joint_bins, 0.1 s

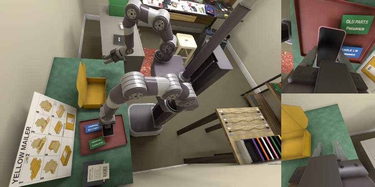R joints 21 37 38 114 -17 -60 -4, 466 -280 140, 77 -2 -64, -2 -100 1, 40. L joints 5 54 14 98 -1 14 92, 451 226 69, 0 1 -100, 99 11 0, 72. Torso joints 781. Base. Camera 439 466 946, -24 -46 -85, -97 12 21

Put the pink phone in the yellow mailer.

128 128 128 128 128 128 128 109 122 130 123 119 127 141 133 187 128 128 128 128
